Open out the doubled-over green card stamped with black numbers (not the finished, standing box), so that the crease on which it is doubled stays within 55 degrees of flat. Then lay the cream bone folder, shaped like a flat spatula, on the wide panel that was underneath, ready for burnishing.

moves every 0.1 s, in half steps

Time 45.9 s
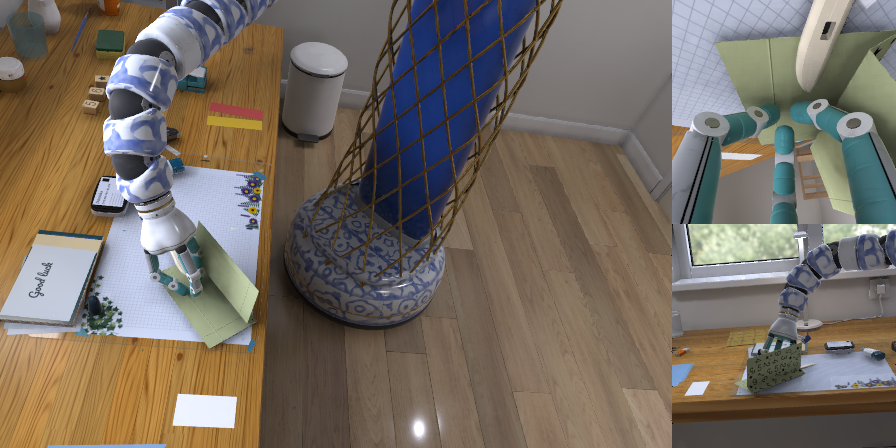C546 R475704396540586468591466521012t500487645i513507647m488508646e466626480

R510500501503500497500t500472501i517510500m483509500
R510500501506500494500t500456500i526515500m474515501
R510500501510500490500t500453499i527515500m475515501
R508504503513500487500t500456498i527515500m483510500
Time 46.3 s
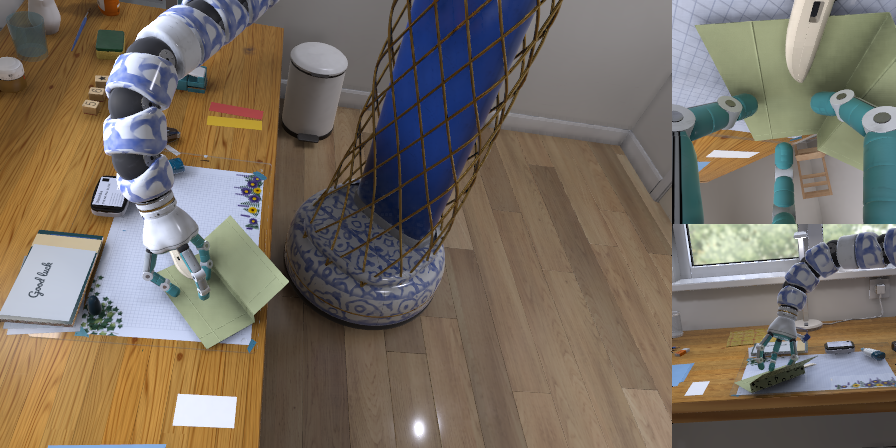C546 R476702396542586470591463521062t500463643i534520647m464521647e466625478

R507508501511500486500t500463499
R507512501511500486500t500468499i506503499
R510512504510500487500t500470500i499500500
R514512506i497499501
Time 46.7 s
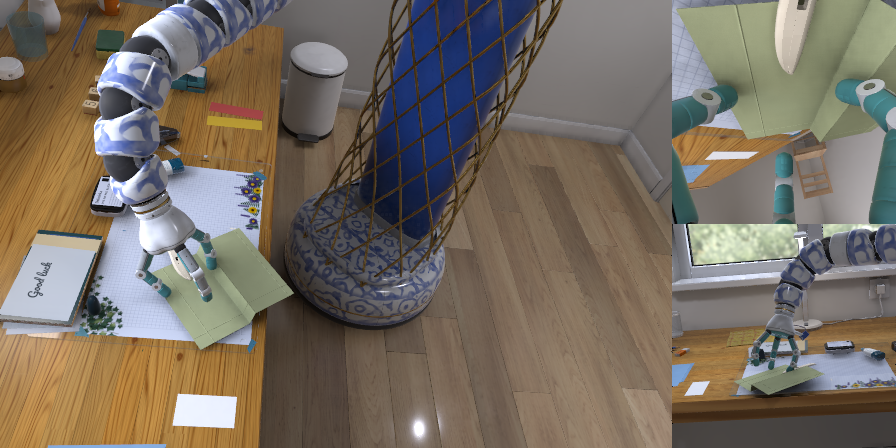C546 R476701396545585474589459519087t500451642i547527646m456526647e467623473

R516512507504500490500t500471501i497499501
R515514510t500472501e499518501
R518516510t500475501i499499500e500532508
R520518511501500493500t500497504i489493499m512493499
